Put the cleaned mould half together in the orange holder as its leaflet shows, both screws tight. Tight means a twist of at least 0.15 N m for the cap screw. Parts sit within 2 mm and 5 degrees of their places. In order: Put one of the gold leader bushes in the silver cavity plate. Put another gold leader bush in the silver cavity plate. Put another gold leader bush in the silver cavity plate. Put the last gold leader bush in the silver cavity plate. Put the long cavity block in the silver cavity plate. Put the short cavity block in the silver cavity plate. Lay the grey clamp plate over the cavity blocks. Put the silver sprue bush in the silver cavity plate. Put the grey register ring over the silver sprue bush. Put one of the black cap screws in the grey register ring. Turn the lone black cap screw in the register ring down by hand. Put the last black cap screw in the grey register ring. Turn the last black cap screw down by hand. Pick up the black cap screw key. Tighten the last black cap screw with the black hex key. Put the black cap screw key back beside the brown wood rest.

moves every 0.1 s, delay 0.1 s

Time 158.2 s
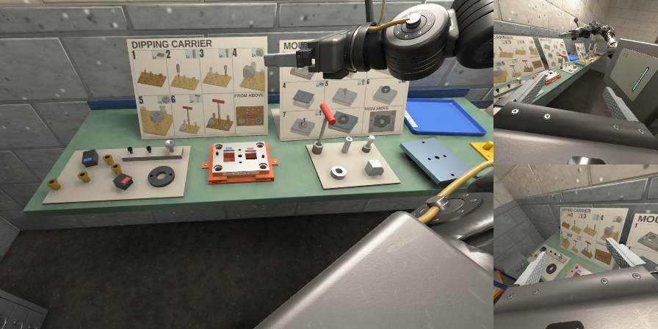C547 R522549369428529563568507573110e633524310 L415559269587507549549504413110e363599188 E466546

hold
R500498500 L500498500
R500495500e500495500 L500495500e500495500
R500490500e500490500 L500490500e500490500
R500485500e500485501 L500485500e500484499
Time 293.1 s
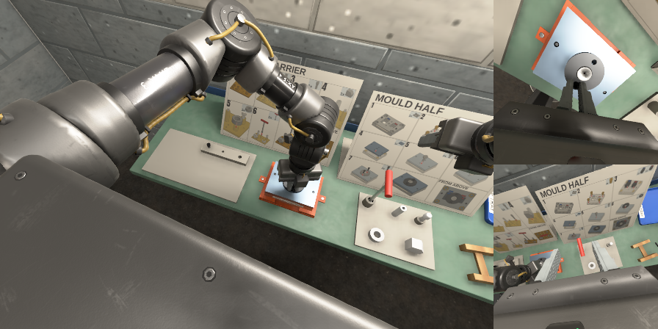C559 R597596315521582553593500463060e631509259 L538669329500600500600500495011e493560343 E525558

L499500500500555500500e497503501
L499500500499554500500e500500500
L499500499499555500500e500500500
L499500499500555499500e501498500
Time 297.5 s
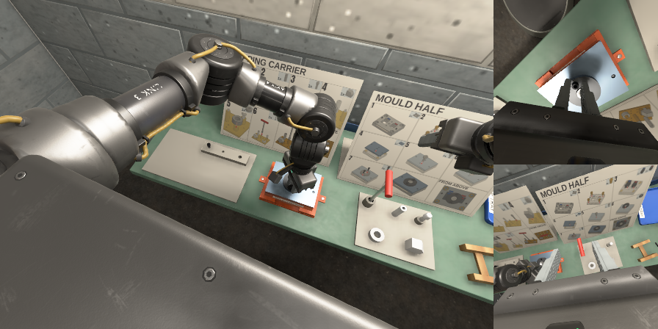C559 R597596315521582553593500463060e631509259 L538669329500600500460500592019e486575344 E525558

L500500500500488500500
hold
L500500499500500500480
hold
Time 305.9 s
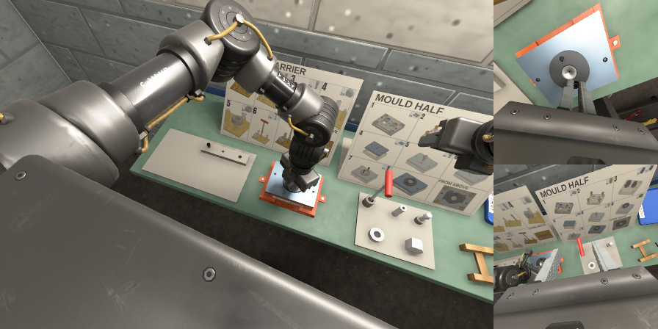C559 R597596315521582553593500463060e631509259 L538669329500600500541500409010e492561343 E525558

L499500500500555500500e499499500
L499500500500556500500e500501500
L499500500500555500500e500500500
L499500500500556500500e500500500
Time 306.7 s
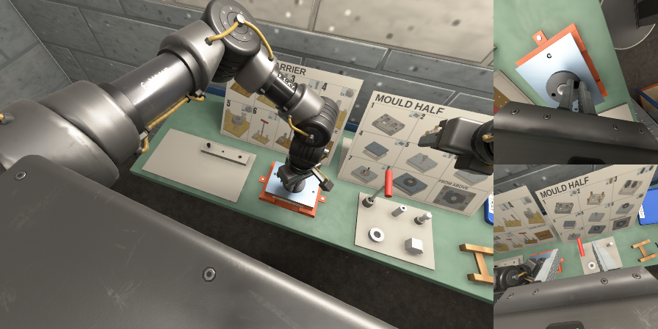C559 R597596315521582553593500463060e631509259 L538669329500600500407500464010e493561343 E525558

L499500500500513500500
hold
hold
hold
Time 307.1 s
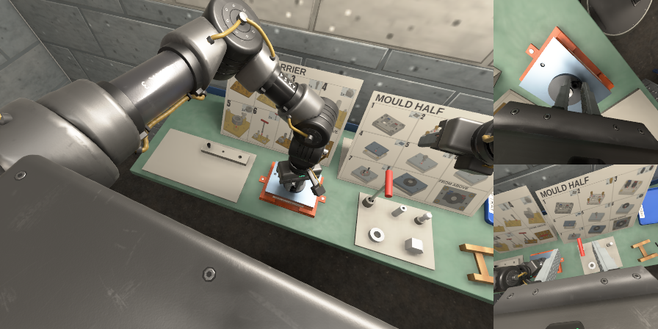C559 R597596315521582553593500463060e631509259 L538669329500600500401500483020e494559343 E525558

hold
hold
L501499500
hold
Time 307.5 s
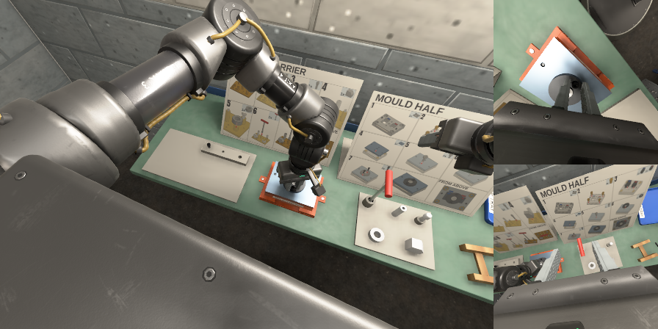C559 R597596315521582553593500463060e631509259 L538669329500600500401500483020e494559343 E525558

hold
hold
L495496503500495500500
L489492507500488500500
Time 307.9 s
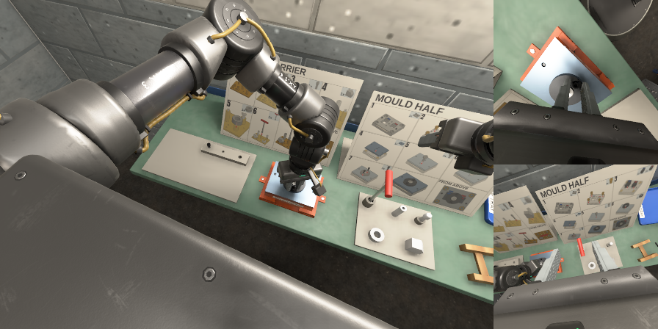C559 R597596315521582553593500463060e631509259 L538669329500600500402500482020e494559343 E525558

L481491512500480500500
L474492516500473500504
L466494521499465500500
L461495525500458500506
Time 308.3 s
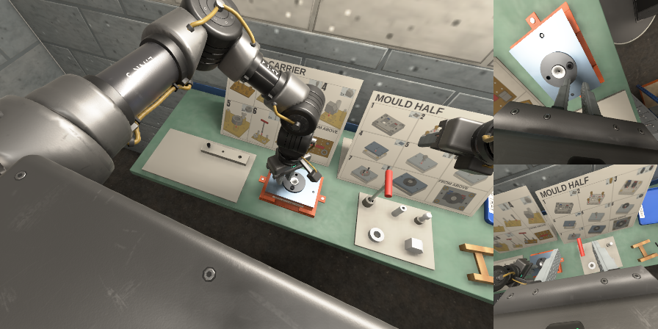C559 R597596315521582553593500463060e631509259 L529665335500600500413500451024e485557347 E525558

L457497527500455500500
L456498528500454500500
L457499527500454500500
L457499527500453500505
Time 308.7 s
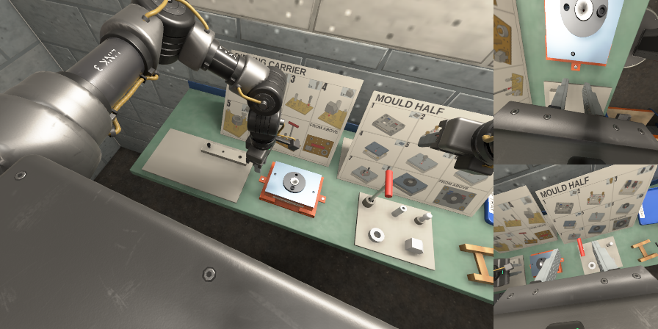C559 R597596315521582553593500463060e631509259 L511664346500600500462500408027e465559354 E525558

L457499527500453500500
L457499528500454501500
L457499529500453501500
L457499528500454500505e459500497
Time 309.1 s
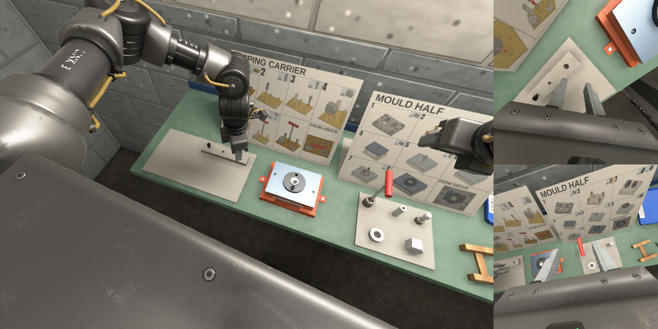C559 R597596315521582553593500463060e631509259 L493663358500600500530500405032e444560356 E525558

L458501526500456500500e464501496
L461502524500458500500e468501495
L467505521500464500500e475504495
L474507517500471500500e481507495
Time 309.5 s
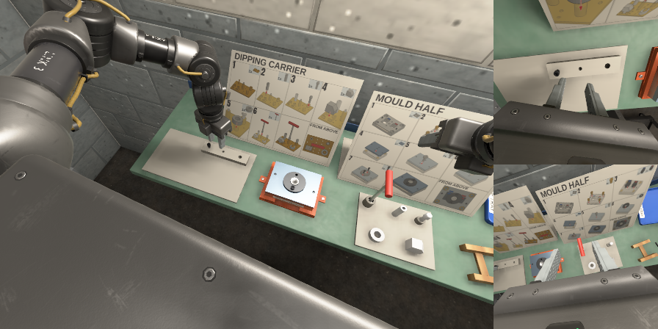C559 R597596315521582553593500463060e632509259 L476664369500600500581499442037e429561354 E525558

L482508512501480501500
L490507507501488501500
L495506503
L498503501500499500500
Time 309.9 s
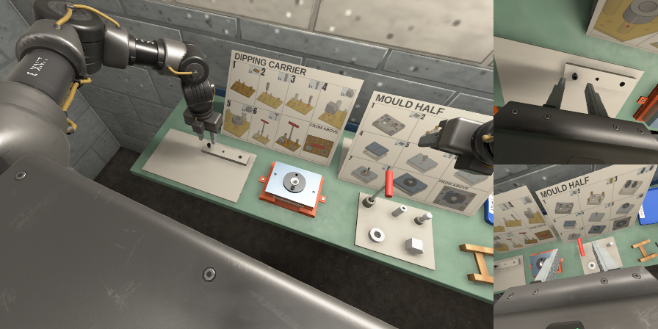C559 R597596315521582553593500463060e632509259 L469667373500600500594500465037e423564352 E525558

hold
L500501500
hold
hold
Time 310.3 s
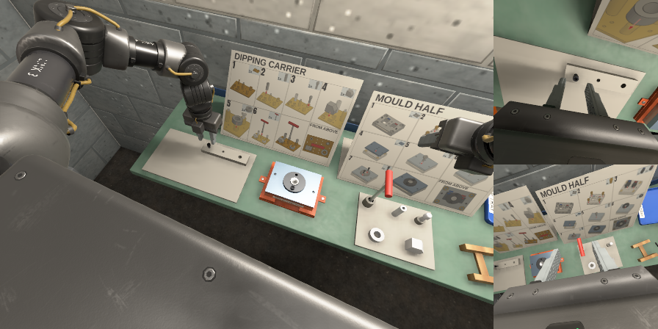C559 R597596315521582553593500463060e631509259 L469668374500600500594500465037e423564352 E525558

hold
L500507501500500500489
L500515501500499499484
L500518501
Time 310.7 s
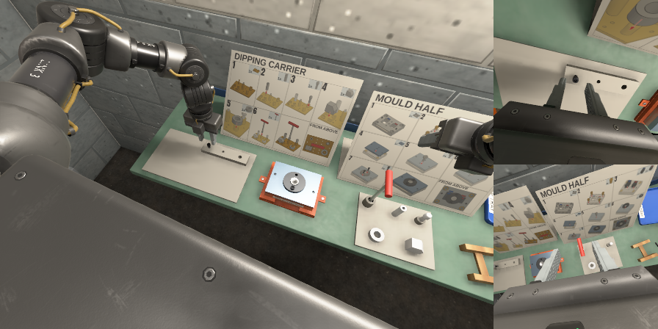C559 R597596315521582553593500463060e631509259 L469670374500600500594500465029e423565352 E525558

L500515501
L500508500
hold
hold
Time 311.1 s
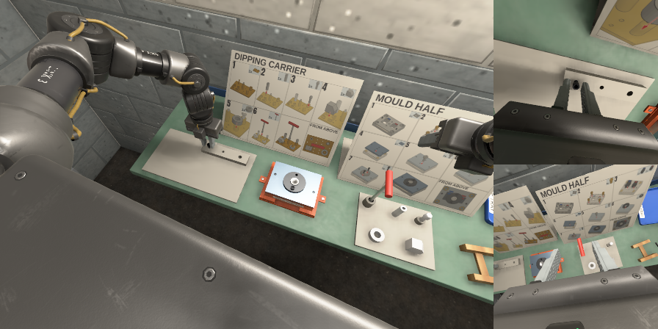C559 R597596315521582553593500463060e631509259 L469675374501600500594499466021e425569352 E525558

L500500500500500500479
hold
hold
hold
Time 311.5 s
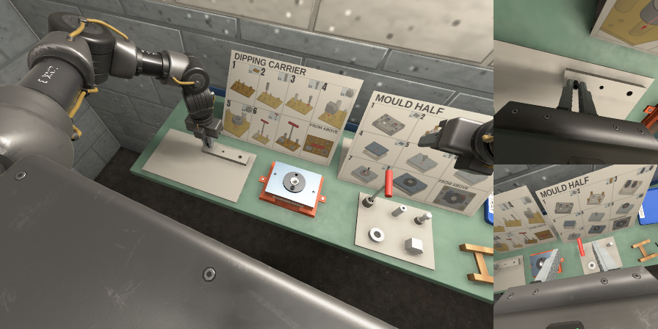C559 R597596315521582553593500463060e631509259 L469675374501600500594499466011e425569352 E525558

hold
hold
L500495499
L500488499
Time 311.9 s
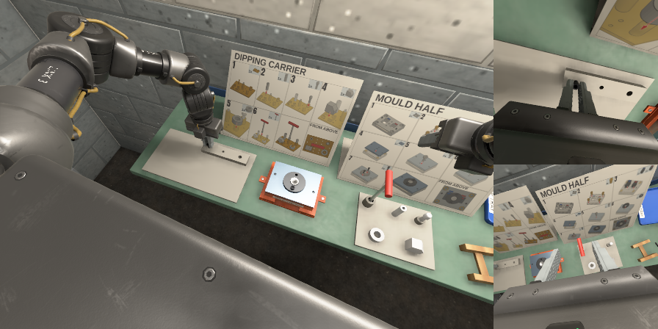C559 R597596315521582553593500463060e631509259 L469675374500600500594499466011e425569352 E525558

L502480499500499500500
L504475498500496500500
L511473495500489500500
L518473492500481500500
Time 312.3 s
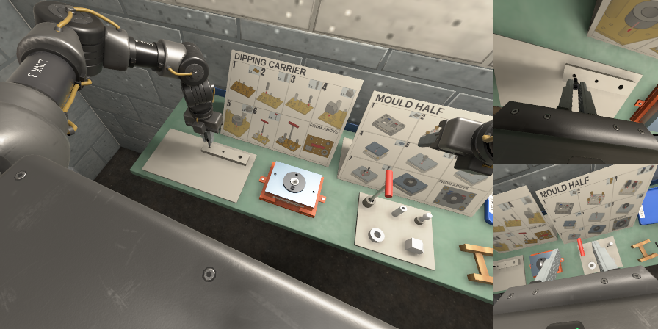C559 R597596315521582553593500463060e631509259 L470666373501600500595499470011e423565352 E525558

L527477488500472501500
L534482485499464501500e522496505
L540489482499458500500e529502505
L545495480500453500500e534507504
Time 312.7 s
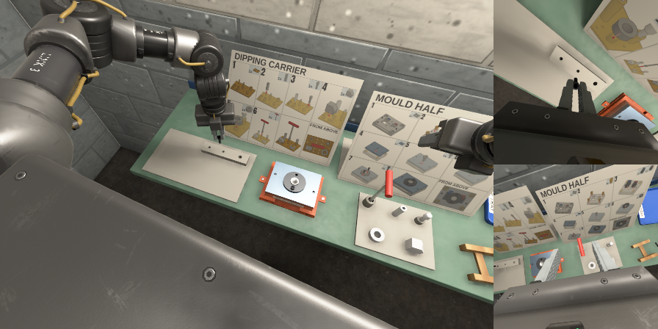C559 R597596315521582553593500463060e631509259 L482657368500600500599500514011e428562354 E525558

L546498479500452500500e541503504
L546499479500451500500e544498503
L546498479500451500500e546495501
L546499478499451500500e545498498
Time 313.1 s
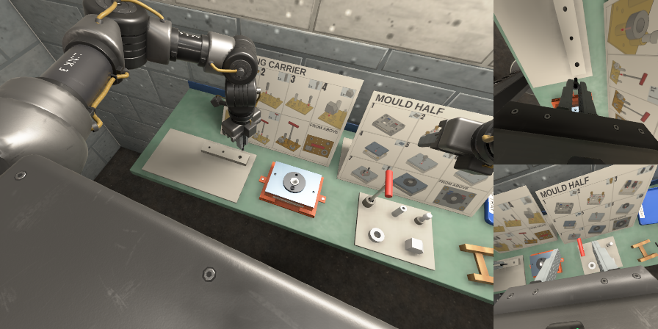C559 R597596315521582553593500463060e631509259 L502656359500600501565500576011e444563355 E525558

L546498479500451500500e545500495
L546499479500451500500e546499493
L545499480500451499500e546501491
L544499480500452499500e544501489
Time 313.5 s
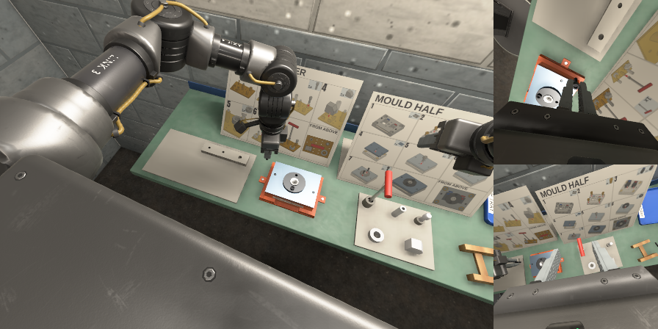C559 R597596315521582553593500463060e631509259 L521656350500600500500500600011e464562353 E525558

L541501481500456499500e540500488
L535504483500462500500e534505487
L528506487500469500500
L520509491500477500500
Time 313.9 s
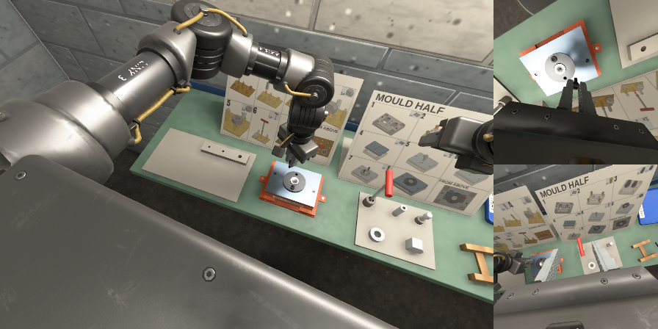C559 R597595315521582553593500463060e631508259 L538656343500600500442500581011e481563348 E525558

L512510494500486500500
L506508497500493499500
L502506499500497499500
L500504500
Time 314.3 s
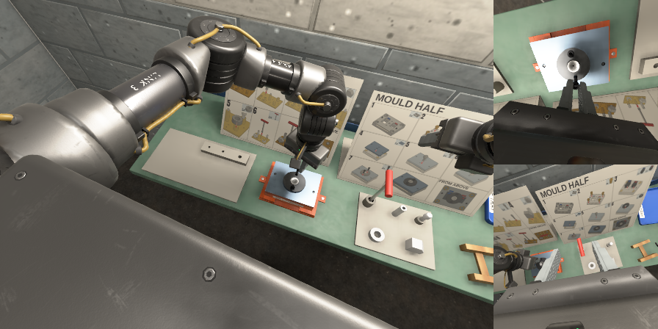C559 R597595315521582553593500463060e631508259 L543660341500600500428500569011e487568345 E525558

L500502500
hold
hold
hold
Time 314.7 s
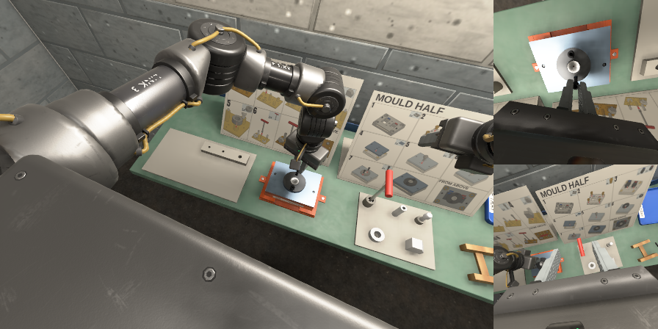C559 R597595315521582553593500463060e631508259 L543661341500600500427500569011e488569345 E525558

hold
L500502500
L500504500
L500505500
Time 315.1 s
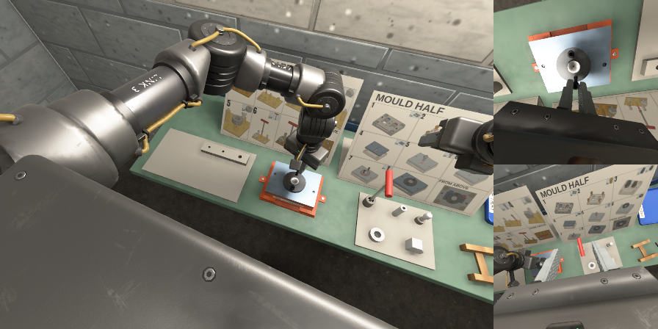C559 R597595315521582553593500463060e631508259 L543662341500600500428500569011e488569344 E525558

L500504500
hold
hold
hold
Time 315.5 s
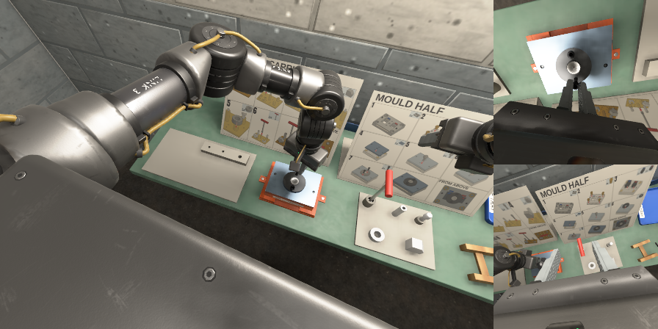C559 R597595315521582553593500463060e631508259 L543663341500600500428500569011e488570344 E525558

L500505500
L500511500
L500513500
L500511500501503500500
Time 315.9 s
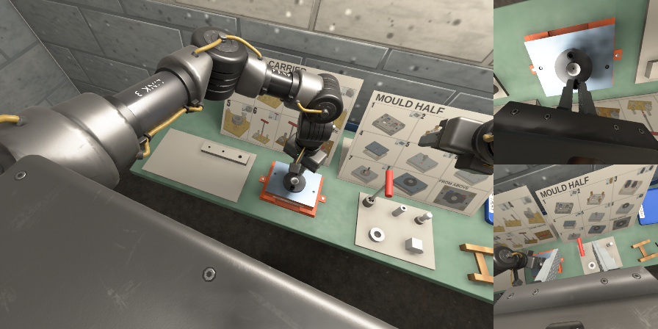C559 R597595315521582553593500463060e631508259 L543666341500600500428500569011e488571344 E525558

L500506500501522500500
L500502500500542500500e505487500
L500502500500553501500
L500502500500555501500
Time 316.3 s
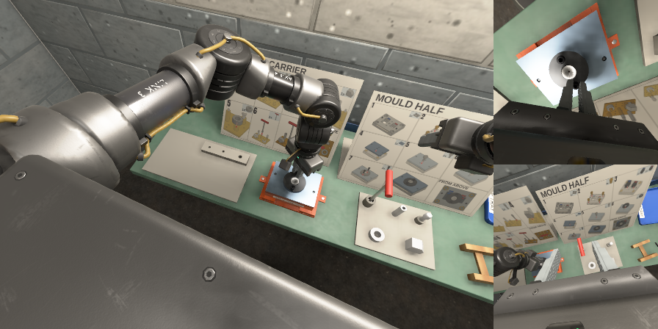C559 R597595315521582553593500463060e632509259 L543668341500600500461500592011e490571343 E525558

L500502500500555500500
L500502499500555500500
L500502499500555500500e511484497
L500502499500555501500
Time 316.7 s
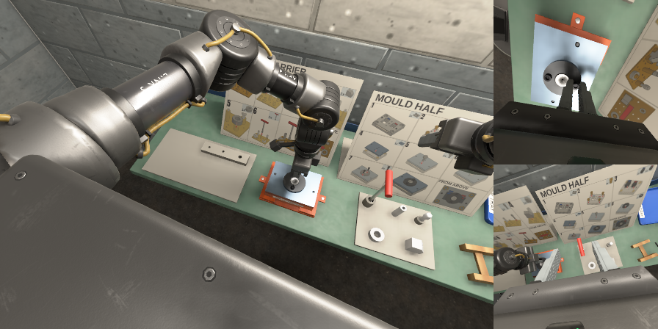C559 R597596315521582553593500463060e632509259 L543668341500600500539499592011e492565343 E525558

L500502499500555501500e508489496
L500502499500554500500e504496499
L500502499500555500500e500500500
L500502499500555500500e501503500
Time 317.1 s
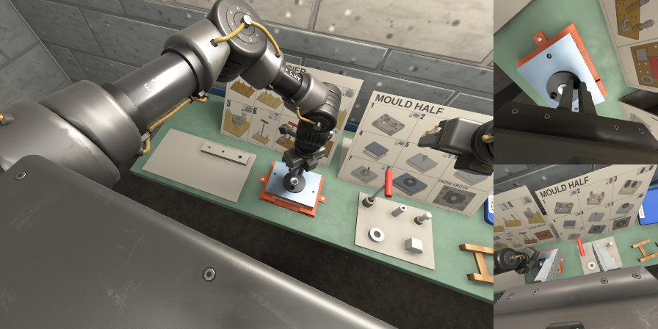C559 R597596315521582553593500463060e631508259 L543668341500600501594500535011e495559342 E525558

L500502499500554501500e500502499
L500502499500555501500e501502499
L500502499500555501500e501501499
L500502499499555500500e499500500
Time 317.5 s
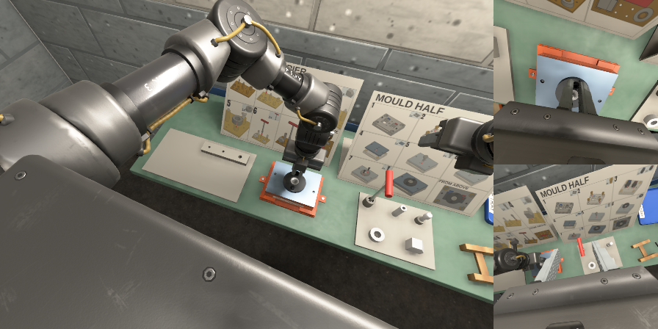C559 R597595315521582553593500463060e631509259 L543668341500600501590501457011e496560342 E525558

L500502499499555500500e500501500
L500502499500555501500e501502499
L499502499500554501500e498503500
L499502499500555500500e500502501
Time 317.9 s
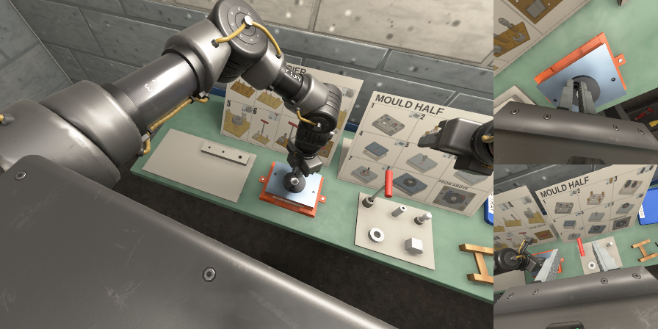C559 R597596315521582553593500463060e631509259 L543669341500600501532501405011e496560342 E525558

L499502499499555500500e501499500
L499502499499555501500e501501499
L499502500500555501500e501502499
L499502500500555501500e501502499
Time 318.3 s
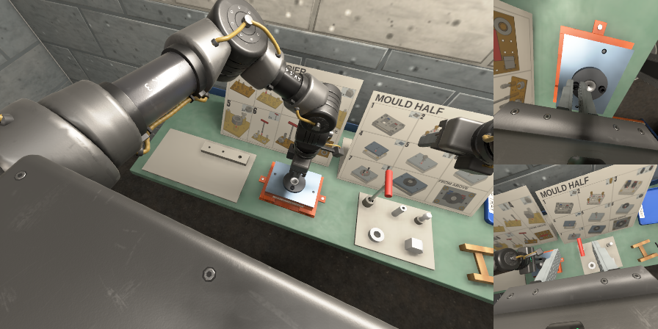C559 R597596315521582553593500463060e631509259 L543669341500600501453501412011e496559342 E525558

L499502500500555501500e499503500
L499502500500551501510
L499502500499532500508
L500501500499513500500
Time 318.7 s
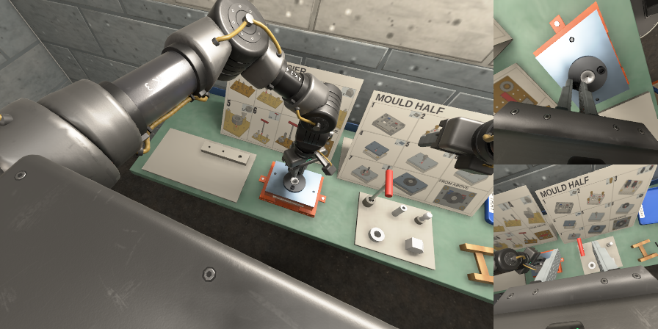C559 R597595315521582553593500463060e631508259 L543669341500600501406500467020e496559342 E525558

L501499500500502500500
L500499500500496500500
L500500499500477500500
L500500500500457500500
